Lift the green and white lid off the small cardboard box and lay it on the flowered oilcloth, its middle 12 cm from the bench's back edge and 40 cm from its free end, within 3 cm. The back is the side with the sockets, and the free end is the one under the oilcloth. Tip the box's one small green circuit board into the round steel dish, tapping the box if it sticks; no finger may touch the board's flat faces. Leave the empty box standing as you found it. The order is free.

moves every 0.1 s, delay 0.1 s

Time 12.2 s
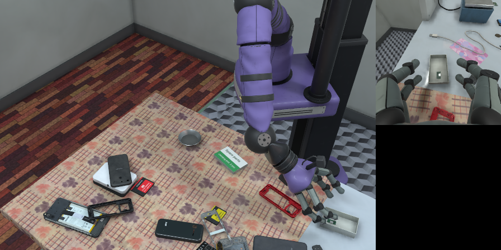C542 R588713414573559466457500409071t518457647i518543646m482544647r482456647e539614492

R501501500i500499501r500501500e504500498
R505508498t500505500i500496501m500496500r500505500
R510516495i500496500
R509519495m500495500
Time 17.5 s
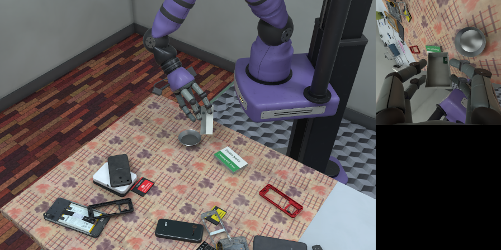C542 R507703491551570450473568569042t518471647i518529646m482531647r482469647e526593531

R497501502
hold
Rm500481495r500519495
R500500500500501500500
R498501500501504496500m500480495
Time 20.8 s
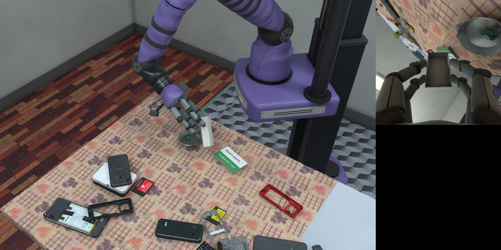C542 R509707480566547441518566572042t518471647i518529646m482531647r482469647e511607524

R537494465478479521500r500527491
R537496466477478520500
R537497467476478520500r500528491
R536498468476478520500m500473491
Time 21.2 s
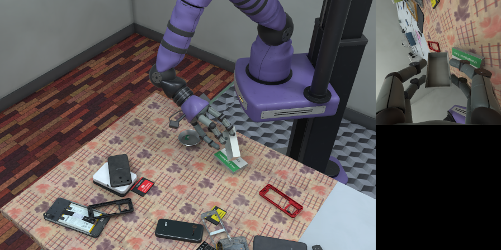C542 R526705464569549447474585545042t518471647i518529646m482531647r482469647e519603520

R537498469476478519500r500528491e516497487
R537498470476478519500
R537498471476478518500
R538499472476477517500m500472491
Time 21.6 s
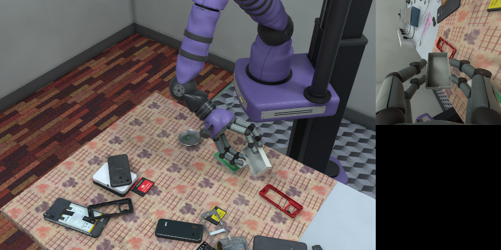C542 R542705450571552452440580498042t518471647i518529646m482531647r482469647e526602514

R539500472476477517500r500529491
R539500472475477517500r500529491
R540500472475477516500r500529490
R542501470475477516500
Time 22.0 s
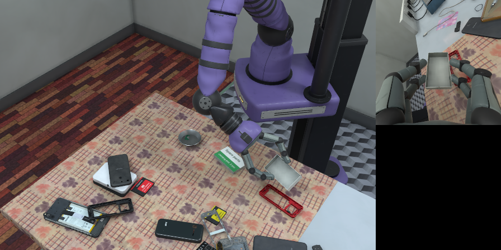C542 R559705437573554458432552449042t518471647i518529646m482531647r482469647e531603509

R543502470476477515500m500472490r500530490
R543503470477478513500m500471490
R541509470482483510500e514515476
R538516471488489506500e514519474
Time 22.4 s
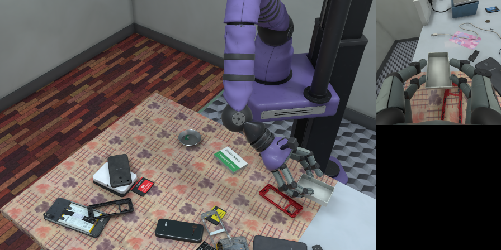C542 R578706424574557464449513415042t518471647i518529646m482531647r482469647e536607500

R529524477494495503500
R519529484
R510526491r500531490
R505520496t500497500i500503501m500473491r500528490
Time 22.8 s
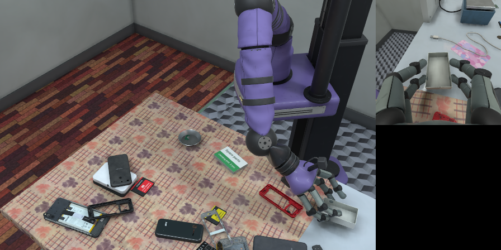C542 R591716414574557466458500409042t518471647i518529646m482531647r482469647e540617489

R501511499t500491500i500509500m500479492r500522492
R500504500t500486500i500514501m500486495r500516495
Rt500487500i500514500m500490496r500511496
R500500501m500492497r500508497
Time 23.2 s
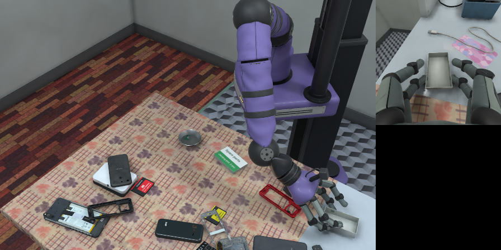C542 R592722412574557465458500409057t518463647i518536647m482531646r482469646e539621486

Rm500494498r500505498
R500500500m500496499r500503499
Rm500499500r500501500
Rm500501500r500498500
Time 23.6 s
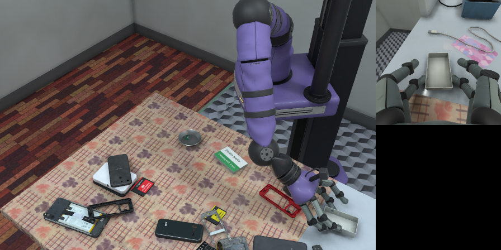C542 R592722412574557465457500410074t518455647i518545647m482533645r482468645e539621486

Rm500504501r500496501
Rm500505501r500494501
Rm500508501r500492501
R500497500m500509501r500491501
